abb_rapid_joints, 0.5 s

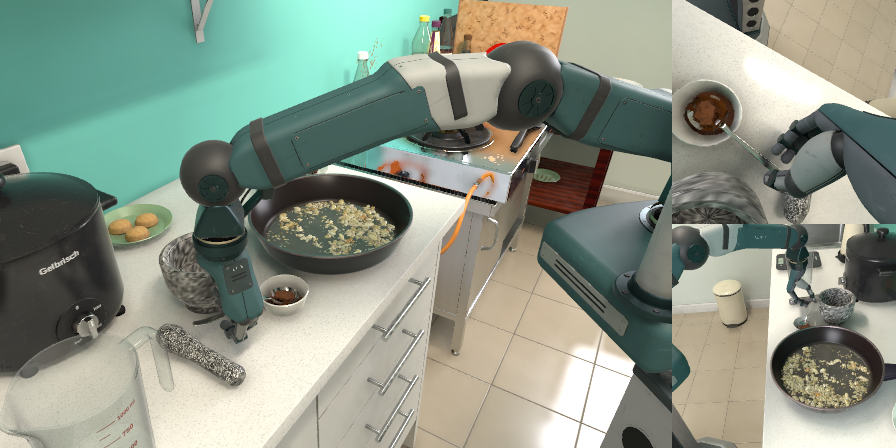R joints -86 64 46 68 -119, 141 679 52, 55 29 -78, -72 -31 -62, 20, tips 15 29 125, 24 64 125, 6 65 125. Torso joints 676. Camera -420 647 530, 83 -19 -53, -23 -97 0
MoveAbsJ [-86.3,63.5,45.6,67.9,-118.9], vmax, fine, tool0;
g_MoveTo 20.1;
Set_thumb [15.1,29.4,124.7];
Set_index [23.6,64.5,125.3];
Set_middle [6.1,64.7,125.4];
Set_torso [676.4];

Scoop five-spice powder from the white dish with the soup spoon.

MoveAbsJ [-85.7,65.9,42.7,68.7,-118.9], vmax, fine, tool0;
g_MoveTo 20.3;
Set_thumb [15.1,29.2,124.7];
Set_middle [6.1,64.8,125.5];
